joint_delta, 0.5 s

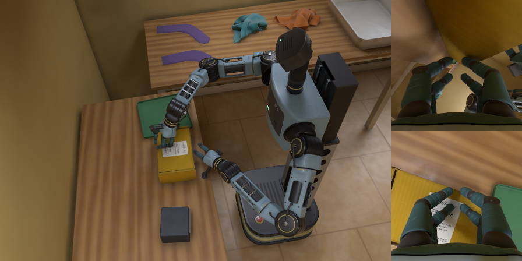R joints 81 17 -77 79 -120 82 -50, 610 -28 104, 42 7 -90, 32 -95 7, 11, tips 19 -14 131, 19 14 131, -19 14 131, -19 -13 131. L joints 29 54 -59 125 -129 19 28, 439 5 58, 46 -83 -32, 56 -1 83, 16, tips 19 16 131, 19 -16 131, -19 -16 131, -19 16 131. Torso joints 611. Base. Camera 521 911 1346, -5 -62 -78, -99 14 -5

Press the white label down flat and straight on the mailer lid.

R479571490711486557627500t500500500i500501500m500501500r500499501 L501499500499501501500501t500501500i500499500m500501500r500500500 B500500500
